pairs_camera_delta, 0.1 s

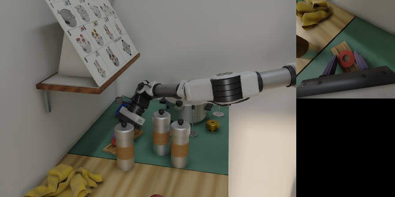R -118 160 1195, -51 86 -5, -62 -32 72, 51. Base. Camera 633, -1 -92 -38

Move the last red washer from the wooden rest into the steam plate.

grip=-40 | base forward=+0 left=+0 turn_left=+0.0
